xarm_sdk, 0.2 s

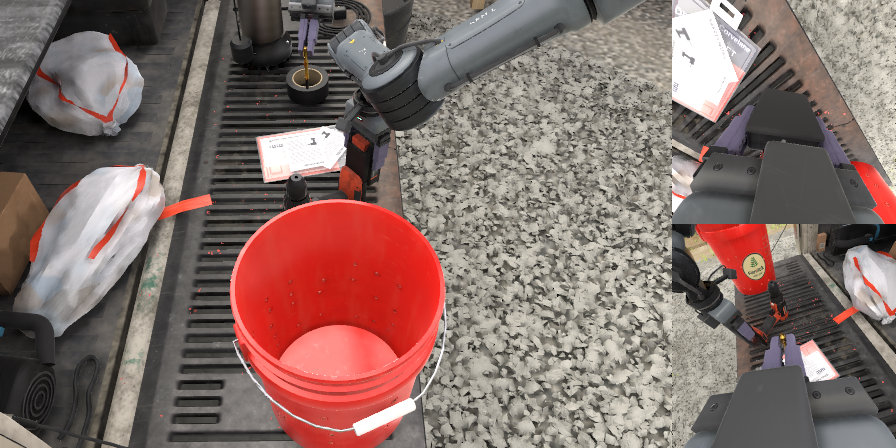R 476 -179 285, 14 86 -50, 99 -16 0, 9. L 353 1 143, 6 3 -100, -65 76 -2, 80. Base. Camera 414 937 1069, 0 -62 -78, -100 1 -1
right.set_servo_cartesian([476.4, -178.5, 285.2, 180.0, -60.1, 80.9])
right.set_gripper_position(79)
left.set_servo_cartesian([352.7, 1.2, 143.0, -178.9, 3.9, -139.5])
left.set_gripper_position(725)
base.move(0.0, 0.0, 0.0)

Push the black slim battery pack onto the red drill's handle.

right.set_servo_cartesian([476.6, -178.3, 285.4, 179.9, -60.1, 80.9])
right.set_gripper_position(0)
left.set_servo_cartesian([356.5, 0.6, 122.0, -179.9, 3.9, -139.4])
left.set_gripper_position(635)
base.move(0.1, -0.1, 0.0)
